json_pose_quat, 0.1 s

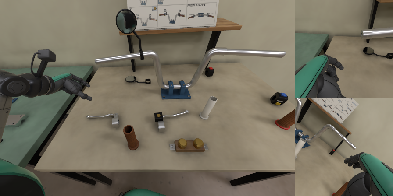R 399 -418 217, 44 16 -88, 83 30 47, 96, tips 15 -12 123, 21 106 124, 4 106 125, -13 107 122, -28 104 102. L 435 362 170, 34 -43 -84, -78 -63 1, 53, tips 15 -1 124, 15 -93 125, 6 -44 74, -10 -40 66, -21 -39 60. Base. Head 14 34. Camera 168 23 459, 68 20 -71, 24 -97 -5
{"right": {"position": [0.399, -0.418, 0.217], "rotation": [0.140, 0.558, 0.794, 0.198], "gripper": 0.096, "thumb": [0.015, -0.012, 0.123], "index": [0.021, 0.106, 0.124], "middle": [0.004, 0.106, 0.125], "ring": [-0.013, 0.107, 0.122], "little": [-0.028, 0.104, 0.102]}, "left": {"position": [0.435, 0.362, 0.170], "rotation": [0.125, 0.865, -0.413, 0.255], "gripper": 0.053, "thumb": [0.015, -0.001, 0.124], "index": [0.015, -0.093, 0.125], "middle": [0.006, -0.044, 0.074], "ring": [-0.010, -0.040, 0.066], "little": [-0.021, -0.039, 0.060]}, "base": [0.000, 0.000, 0.000], "head": [0.249, 0.602]}

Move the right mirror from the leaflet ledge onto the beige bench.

{"right": {"position": [0.399, -0.419, 0.217]}, "left": {"thumb": [0.016, 0.000, 0.124], "index": [0.015, -0.094, 0.125], "ring": [-0.010, -0.040, 0.065], "little": [-0.022, -0.039, 0.060]}, "base": [0.001, 0.044, -0.027]}
